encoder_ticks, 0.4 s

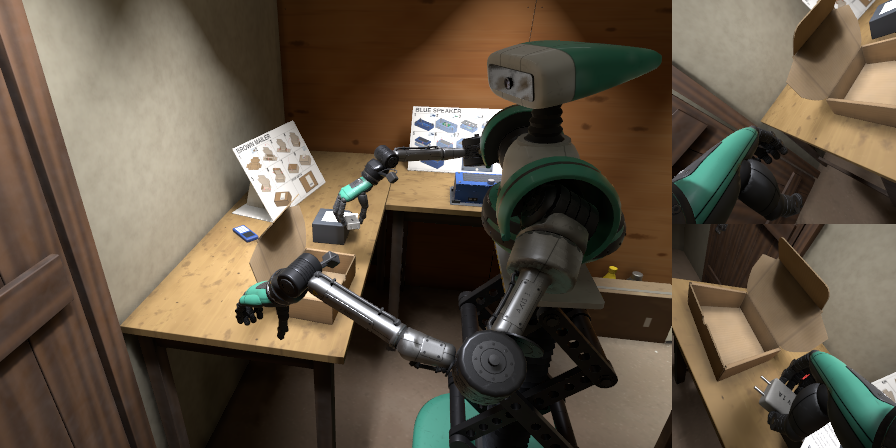R joints 24 65 -27 119 59 -58 13, 473 -238 934, 4 2 -100, 89 45 5, 35, tips 15 18 124, 21 69 125, 4 68 125, -13 67 121, -27 64 109. L joints 35 53 -24 98 67 -63 -12, 556 283 951, 8 -4 -100, -85 52 -9, 59, tips 15 -10 124, 21 -84 125, 4 -84 125, -13 -84 122, -28 -86 109. Torso joints 291. Base. Camera 262 979 1572, 18 -87 -46, -98 -20 -1
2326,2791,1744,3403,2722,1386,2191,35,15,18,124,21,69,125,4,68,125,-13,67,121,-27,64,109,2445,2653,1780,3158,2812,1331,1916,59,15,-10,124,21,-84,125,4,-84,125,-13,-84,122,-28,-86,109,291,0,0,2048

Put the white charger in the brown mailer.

2357,2754,1717,3385,2772,1381,2085,20,15,34,121,20,61,123,4,63,124,-13,65,121,-27,64,109,2444,2653,1780,3159,2812,1331,1916,59,15,-10,125,21,-83,125,4,-84,125,-13,-84,122,-28,-86,110,291,0,0,2048
